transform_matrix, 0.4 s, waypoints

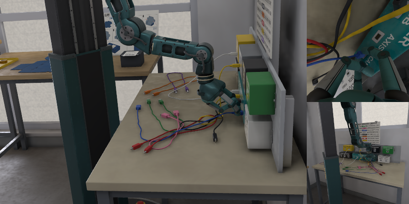R 455 241 40, 55 41 -73, 56 47 68, 26, tips 0 29 107, 17 10 152, -13 8 149. Base. Camera 1246 -815 554, -72 62 -33, 67 74 -7
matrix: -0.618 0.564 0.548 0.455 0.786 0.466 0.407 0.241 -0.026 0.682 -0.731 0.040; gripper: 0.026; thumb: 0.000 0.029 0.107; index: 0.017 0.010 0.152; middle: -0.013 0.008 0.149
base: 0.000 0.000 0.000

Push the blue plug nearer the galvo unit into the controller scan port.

matrix: -0.616 0.559 0.556 0.460 0.788 0.460 0.410 0.245 -0.027 0.690 -0.724 0.041; gripper: 0.012; index: -0.003 -0.002 0.141; middle: 0.003 -0.002 0.141
